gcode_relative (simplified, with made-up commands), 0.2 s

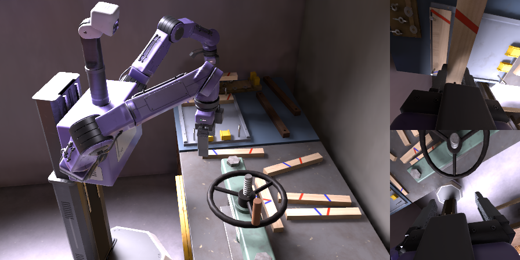R 470 -187 460, 0 0 -100, 0 -100 0, 94. L 306 699 205, 0 0 -100, 30 -95 0, 37. Base. Camera 667 -1169 1197, -19 80 -57, 98 22 -1

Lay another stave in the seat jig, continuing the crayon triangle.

T2 G91 G1 X-1.0 Y1.3 Z-35.2 A0.0 B0.0 C0.3 S26.6
